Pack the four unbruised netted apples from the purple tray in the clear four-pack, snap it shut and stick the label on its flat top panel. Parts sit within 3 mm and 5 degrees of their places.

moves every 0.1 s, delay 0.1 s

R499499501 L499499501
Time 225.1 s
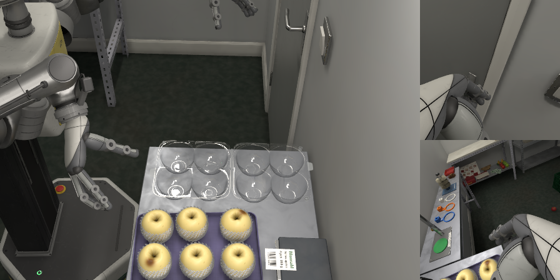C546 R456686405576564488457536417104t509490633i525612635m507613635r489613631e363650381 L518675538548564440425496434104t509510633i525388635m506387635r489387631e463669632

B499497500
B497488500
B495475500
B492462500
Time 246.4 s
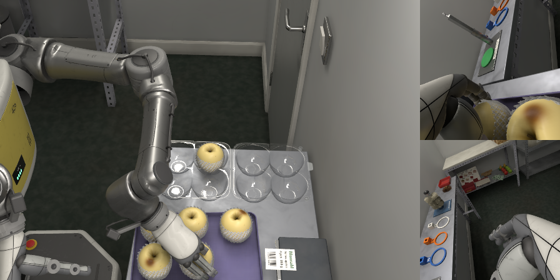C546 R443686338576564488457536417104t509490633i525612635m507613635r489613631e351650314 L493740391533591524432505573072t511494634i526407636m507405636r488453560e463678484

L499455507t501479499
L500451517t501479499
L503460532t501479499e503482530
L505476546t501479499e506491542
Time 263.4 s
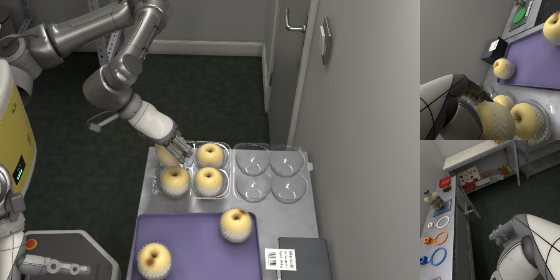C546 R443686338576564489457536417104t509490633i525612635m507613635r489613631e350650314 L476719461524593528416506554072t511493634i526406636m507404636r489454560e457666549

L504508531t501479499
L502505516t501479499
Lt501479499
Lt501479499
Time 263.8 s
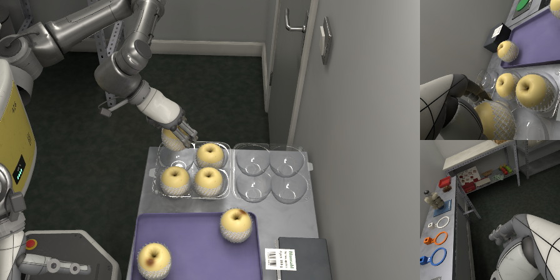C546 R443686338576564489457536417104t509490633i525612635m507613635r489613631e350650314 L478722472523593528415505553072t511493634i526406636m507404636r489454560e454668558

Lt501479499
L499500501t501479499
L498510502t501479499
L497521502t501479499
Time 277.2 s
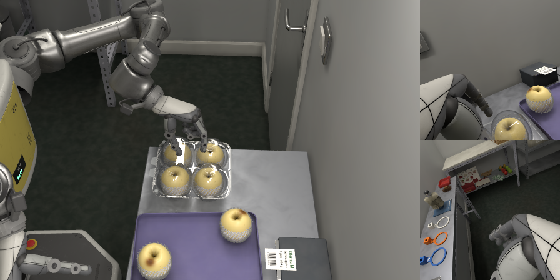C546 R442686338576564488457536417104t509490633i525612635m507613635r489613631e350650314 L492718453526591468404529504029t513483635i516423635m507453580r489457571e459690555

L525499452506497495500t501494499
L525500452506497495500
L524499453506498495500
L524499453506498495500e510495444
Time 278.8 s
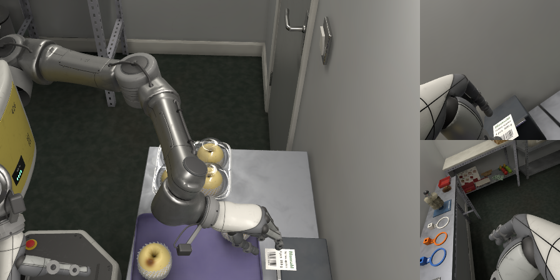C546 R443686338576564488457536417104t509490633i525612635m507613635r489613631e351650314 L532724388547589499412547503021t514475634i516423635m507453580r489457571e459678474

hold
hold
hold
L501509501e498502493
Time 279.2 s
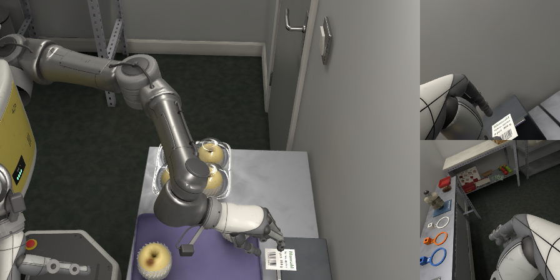C546 R442686338576564488457536417104t509490633i525612635m507613635r489613631e351650314 L532724388547588498412547503021t514475634i516423635m507453580r489457571e459679474

L502518500e496503491
L505520500
L507515501
L510509502
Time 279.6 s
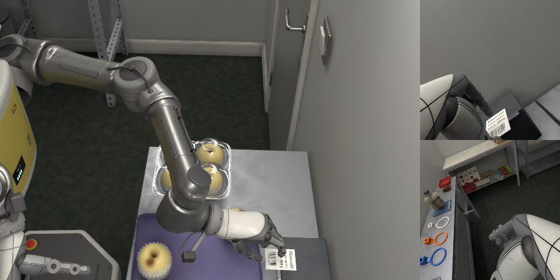C546 R443686338576564489457536417104t509490633i525612635m507613635r489613631e351651314 L534731388547588498412547503021t514475634i516423635m507453580r489457571e458681471

L511504501t500498500i500501500
L507500502t501495500i500505500
L500498502
L496497502t501495500i500505500
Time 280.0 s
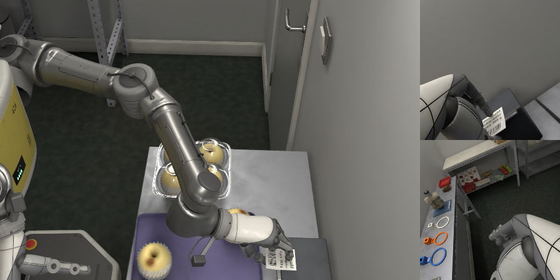C546 R443686338576564488457536417104t509490633i525612635m507613635r489613631e351651314 L538733388547588498412547503019t515474634i516424635m507453580r489457571e458683470

L496496502t501495500i500505500
L497496502i500505500
L497496501t500496500i500505500
L497496501t501496500i501505500
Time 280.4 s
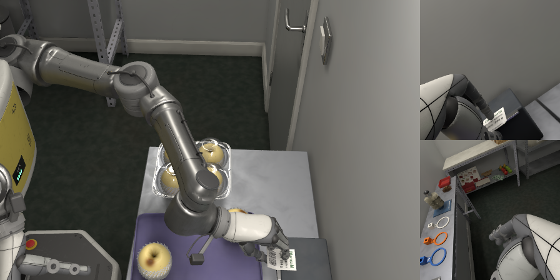C546 R443686338576564488457536417104t509490633i525612635m507613635r489613631e351651314 L537732388547588498412547503009t516467634i516431635m507453580r489457571e458682471

L497496501t501496500i501505500
L497496501t501496500i501505500
L497497501t501496500i500505500
L497497501t501496500i500505500
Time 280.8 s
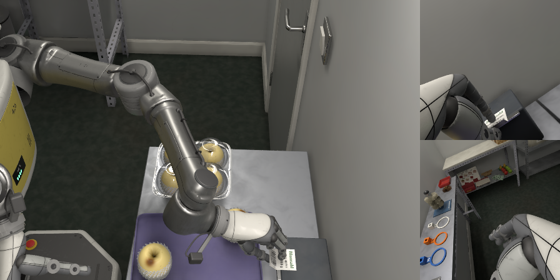C546 R443686338576564488457536417104t509490633i525612635m507613635r489613631e351651314 L536731388547588498412547503002t516463634i517437636m507453580r489457571e458681471

L497497501t501496500i500505500
Lt501496500i501505500
L498498502t501496500i501504500
hold
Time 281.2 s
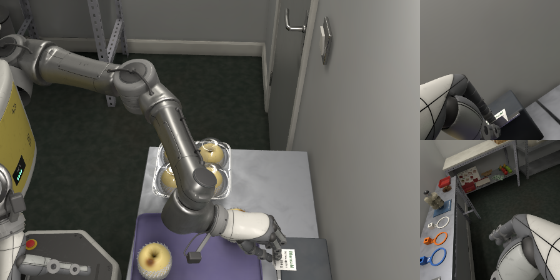C546 R443686338576564488457536417104t509490633i525612635m507613635r489613631e351651314 L536731388547588498412547503000t517458635i518442636m507453580r489457571e458680471

Lt500496498i500506498m500500499r500500499
Lt500492497i501510497m500500497r500500497
L499499501t501489496i502512495m500500496
L499498501t501489496r500500497
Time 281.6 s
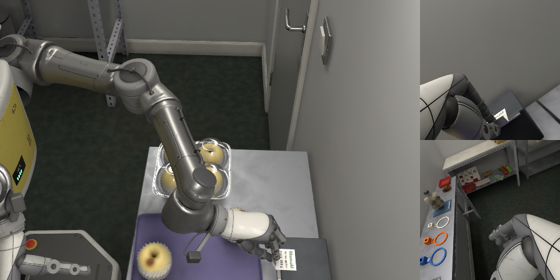C546 R443686338576564488457536417104t509490633i525612635m507613635r489613631e351651314 L536731388547588498412547503000t517457634i518444636m507453579r489456570e458680472

L500494501t501488496i502511496m500500497r500500497
L501489501t501489496m500500497r500500497
L503486501t501489497m500500497r500500497
L504485501t501489497m500500497r500499497
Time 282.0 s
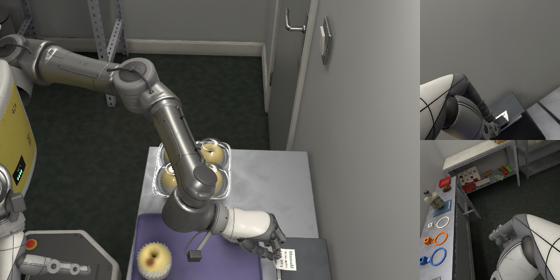C546 R443686338576564488457536417104t509490633i525612635m507613635r489613631e351651314 L536728388547588498412547503000t517456634i518445636m507453574r489456566e458679471

L505484501t501489496m500500497r500499497
L505483501t501489496m500500497r500499497
L503480501t501489496m500500497
L501476502t501489496m500499497r500499498
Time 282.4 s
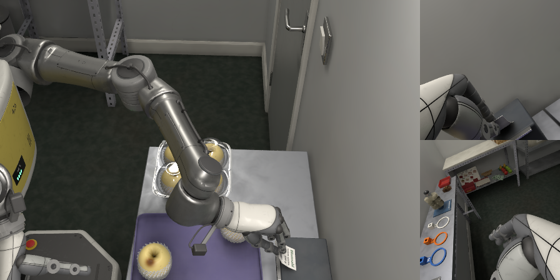C546 R443686338576564488457536417104t509490633i525612635m507613635r489613631e351651314 L539722388547588498412547503000t517456634i518445636m507453570r489455562e457676470

L498471505t501489496
L493469511500500499500t501489496m500499499r500498499
L483477524500500498500t501489496
L473489538499499497500t501489496e513483546
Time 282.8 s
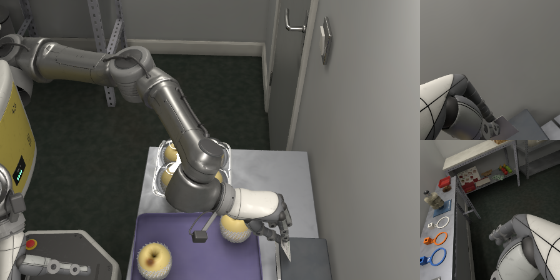C546 R443686338576564489457536417104t509490633i525612635m507613635r489613631e351651314 L537711391548588498412548503000t517456634i518445636m507452568r489454560e459668477

L468497547499498497500t501489496e513487552
L466500549499498498500t501489496e509487550
L466501549500498498500t501489496e505487546
L465502548500498498500t501489496
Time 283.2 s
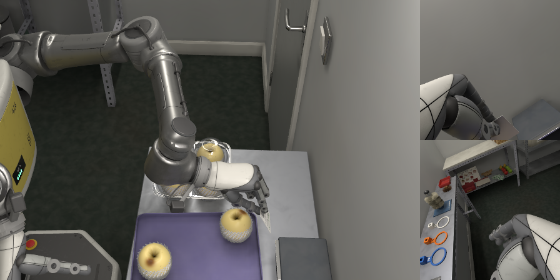C546 R443686338576564489457536417104t509490633i525612635m507613635r489613631e351650314 L525709409552585497415552501000t517456634i518445636m507452568r489453560e463662499

L465502548500498498500t501489496
L465501549500499498500t501489496
L466501549500498498500t501489496
L466501549500498498500t501489496
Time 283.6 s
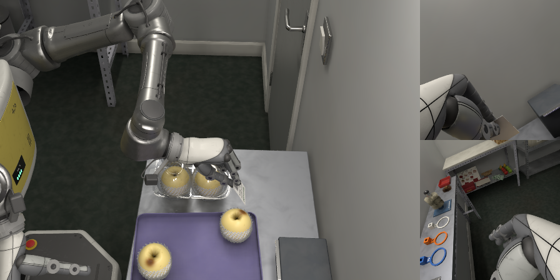C546 R443686338576564489457536417104t509490633i525612635m507613635r489613631e351650314 L511710428556583496417556499000t517456634i518445636m507452568r489453560e462657516

L466501548500498498500t501489496
L466501548500498497500t501489496
L466501548500498497500t501489496
L468501545500498498500t501489496
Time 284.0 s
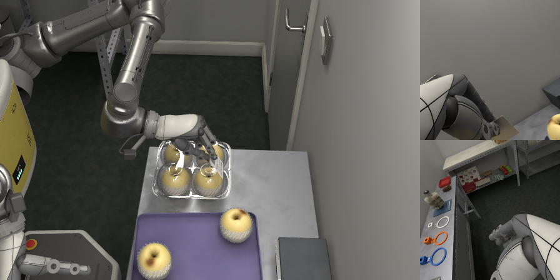C546 R443686338576564489457536417104t509490633i525612635m507613635r489613631e351650314 L498710447560580497420560497000t517456634i518445636m507452568r489453560e458653531

L474501536500498499500t501489496
L482501526500499499500t501489496
L490501514t501489496e495495507
L496500506500499500500t501489496
